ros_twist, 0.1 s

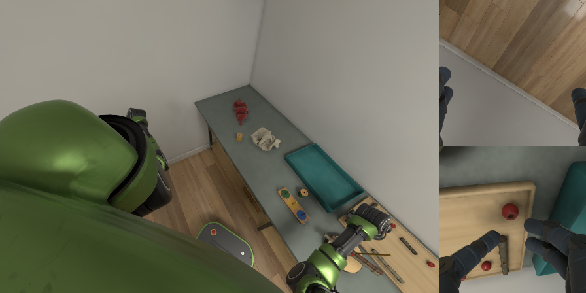R 535 -468 56, 44 -8 -89, 43 89 14, 26, tips 0 -22 145, 12 21 146, -12 21 146. L 283 730 73, 0 0 -100, -100 0 0, 126, tips 0 75 145, 12 -74 147, -12 -74 147. Base. Camera 94 39 856, 48 30 -83, 53 -85 0

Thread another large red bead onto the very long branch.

right_twist: {linear: {x: 0.009, y: 0.008, z: -0.033}, angular: {x: 0.00, y: 0.00, z: 0.00}}
right_gripper: {position: 0.026}
right_thumb: {thumb_x: 0.000, thumb_y: 0.000, thumb_z: 0.000}
right_index: {index_x: 0.000, index_y: 0.000, index_z: 0.000}
right_middle: {middle_x: 0.000, middle_y: 0.000, middle_z: 0.000}
left_twist: {linear: {x: 0.000, y: 0.000, z: 0.000}, angular: {x: 0.00, y: 0.00, z: 0.00}}
left_gripper: {position: 0.126}
left_thumb: {thumb_x: 0.000, thumb_y: 0.000, thumb_z: 0.000}
left_index: {index_x: 0.000, index_y: 0.000, index_z: 0.000}
left_middle: {middle_x: 0.000, middle_y: 0.000, middle_z: 0.000}
cmd_vel: {linear: {x: 0.000, y: 0.000}, angular: {z: 0.00}}
